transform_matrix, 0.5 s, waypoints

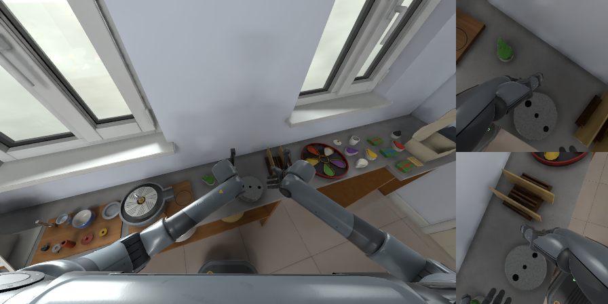R 493 -165 153, 23 77 -59, 26 -63 -73, 8, tips 71 87 86, 29 108 119, 6 115 127, -18 108 121. L 502 -77 142, 20 -79 -58, -28 -61 74, 7, tips 70 -88 86, 29 -108 120, 6 -114 127, -18 -108 121. Base. Head 0 50. Camera 127 0 782, 64 0 -77, 0 -100 0
right matrix: 0.939 0.256 0.228 0.493 -0.016 -0.632 0.775 -0.165 0.343 -0.732 -0.589 0.153; gripper: 0.008; thumb: 0.071 0.087 0.086; index: 0.029 0.108 0.119; middle: 0.006 0.115 0.127; ring: -0.018 0.108 0.121
left matrix: 0.938 -0.285 0.196 0.502 -0.019 -0.610 -0.792 -0.077 0.345 0.740 -0.578 0.142; gripper: 0.007; thumb: 0.070 -0.088 0.086; index: 0.029 -0.108 0.120; middle: 0.006 -0.114 0.127; ring: -0.018 -0.108 0.121
base: 0.000 0.000 0.000
head: 0.002 0.873

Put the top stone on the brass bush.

right matrix: 0.939 0.265 0.219 0.501 -0.004 -0.629 0.778 -0.165 0.344 -0.731 -0.589 0.141; gripper: 0.009; index: 0.030 0.109 0.119
left matrix: 0.939 -0.271 0.211 0.508 -0.003 -0.621 -0.784 -0.075 0.343 0.735 -0.584 0.132; gripper: 0.008; thumb: 0.071 -0.087 0.086; index: 0.030 -0.107 0.120; middle: 0.006 -0.115 0.126; ring: -0.018 -0.108 0.122
head: 0.005 0.872
